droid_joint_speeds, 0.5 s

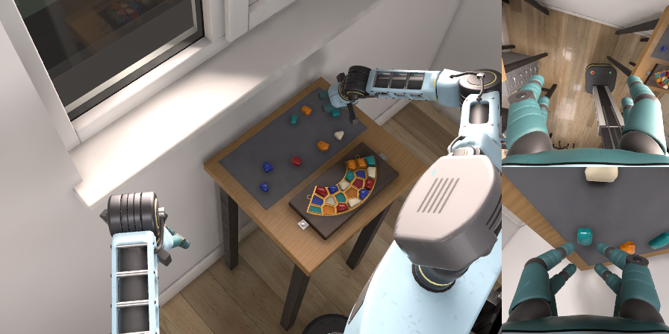R joints 30 75 -57 85 -126 49 150, 474 -534 40, 32 -25 -91, 61 79 0, 28, tips 18 -22 131, 19 22 131, -19 22 131, -19 -22 131. L joints 124 50 -105 101 -67 97 -41, 457 219 390, 0 0 -100, 0 -100 0, 112, tips 19 66 131, 19 -66 131, -19 -66 131, -19 66 131. Torso joints 793. Base. Camera 131 406 1366, 27 -41 -87, -81 -58 2

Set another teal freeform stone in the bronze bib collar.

[-0.03, -0.08, -0.02, -0.09, -0.05, -0.05, 0.00, 0.76, 0.000, 0.002, 0.000, 0.000, -0.003, 0.000, 0.000, 0.000, 0.000, 0.000, 0.000, 0.000, 0.00, 0.00, 0.00, 0.00, 0.00, 0.00, 0.00, 0.00, 0.000, 0.000, 0.000, 0.000, 0.000, 0.000, 0.000, 0.000, 0.000, 0.000, 0.000, 0.000, 0.000, 0.000, 0.000, 0.000]
